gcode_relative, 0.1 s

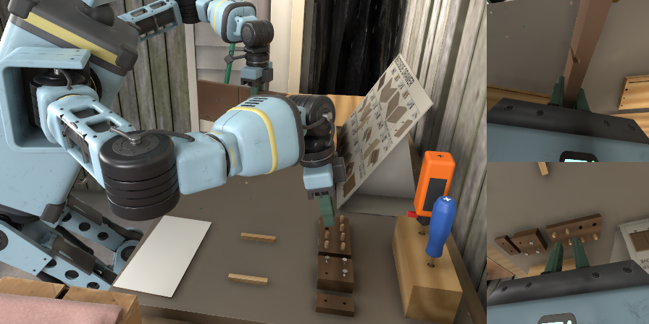R 551 -439 95, 23 -10 -97, 38 93 -1, 20. L 535 97 132, 1 0 -100, 66 75 0, 15. Base. Camera 263 -1046 551, 18 87 -46, 98 -20 0

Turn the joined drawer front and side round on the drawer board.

T1 G91 G1 X-0.9 Y0.7 Z-2.1 A0.4 B0.0 C0.0 S20.0
T2 G91 G1 X-3.1 Y4.3 Z0.5 A-0.3 B-0.1 C3.1 S0.0
